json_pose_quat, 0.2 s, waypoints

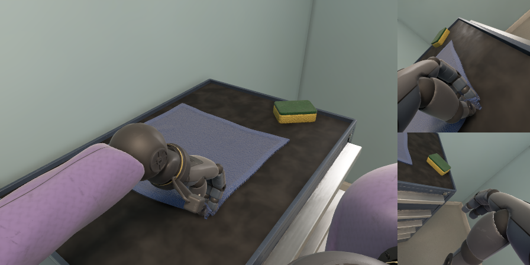R 372 -132 162, 0 0 -100, 100 0 0, 83, tips 17 -11 104, 26 92 107, 7 92 107. L 388 306 18, 6 -6 -100, -71 70 -9, 0, tips 16 -28 106, 26 -44 107, 7 -44 107. Camera -2 353 407, 84 -8 -53, -11 -99 -2
{"right": {"position": [0.372, -0.132, 0.162], "rotation": [0.001, -0.707, -0.707, 0.001], "gripper": 0.083, "thumb": [0.017, -0.011, 0.104], "index": [0.026, 0.092, 0.107], "middle": [0.007, 0.092, 0.107]}, "left": {"position": [0.388, 0.306, 0.018], "rotation": [0.017, -0.386, 0.922, -0.040], "gripper": 0.000, "thumb": [0.016, -0.028, 0.106], "index": [0.026, -0.044, 0.107], "middle": [0.007, -0.044, 0.107]}}

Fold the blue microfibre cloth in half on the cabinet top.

{"right": {"rotation": [0.000, -0.707, -0.707, 0.001]}, "left": {"position": [0.395, 0.298, 0.034], "rotation": [0.016, -0.386, 0.922, -0.036], "thumb": [0.018, -0.046, 0.101], "index": [0.026, -0.034, 0.102], "middle": [0.007, -0.038, 0.104]}}
